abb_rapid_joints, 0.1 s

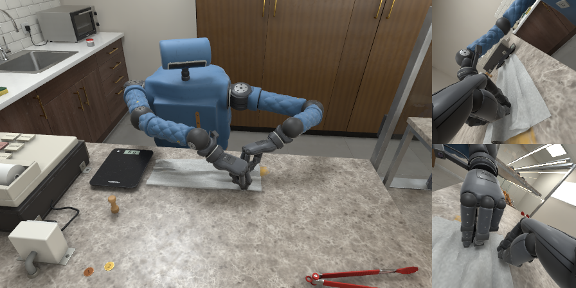R joints 108 -19 -83 41 103 -46 -12, 603 282 918, 0 27 -96, 35 90 26, 0, tips 16 42 123, 24 51 125, 6 49 124, -13 42 58. L joints 86 79 -60 111 125 -57 -59, 528 291 918, 30 -24 -92, -17 94 -30, 0, tips 16 -41 123, 24 -50 125, 6 -49 124, -13 -42 58. Torso joints 181. Camera 1308 267 1552, -82 -9 -56, -11 99 0
T_ROB_R: MoveAbsJ [108.2,-19.5,-82.7,41.1,102.5,-46.1,-12.2], vmax, fine, tool0;
T_ROB_R: g_MoveTo 0.0;
T_ROB_R: Set_thumb [16.2,41.7,123.0];
T_ROB_R: Set_index [23.8,50.6,125.0];
T_ROB_R: Set_middle [5.6,48.5,123.9];
T_ROB_R: Set_ring [-13.4,41.8,58.3];
T_ROB_L: MoveAbsJ [85.8,79.1,-59.8,110.9,125.2,-56.7,-58.6], vmax, fine, tool0;
T_ROB_L: g_MoveTo 0.0;
T_ROB_L: Set_thumb [15.7,-41.3,123.2];
T_ROB_L: Set_index [23.7,-50.2,124.9];
T_ROB_L: Set_middle [5.6,-49.3,124.1];
T_ROB_L: Set_ring [-13.5,-42.2,57.8];
Set_torso [181.4];

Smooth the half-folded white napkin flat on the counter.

T_ROB_R: MoveAbsJ [107.8,-19.6,-82.8,40.9,102.4,-46.0,-12.4], vmax, fine, tool0;
T_ROB_R: Set_thumb [17.7,50.5,120.2];
T_ROB_R: Set_index [22.9,42.6,122.2];
T_ROB_R: Set_middle [5.6,45.4,122.5];
T_ROB_R: Set_ring [-13.4,42.4,56.6];
T_ROB_L: MoveAbsJ [84.8,82.2,-59.4,113.4,126.9,-56.0,-59.5], vmax, fine, tool0;
T_ROB_L: Set_thumb [17.6,-51.2,120.2];
T_ROB_L: Set_index [22.9,-43.8,122.5];
T_ROB_L: Set_middle [5.6,-46.1,122.1];
T_ROB_L: Set_ring [-13.4,-42.8,56.7];
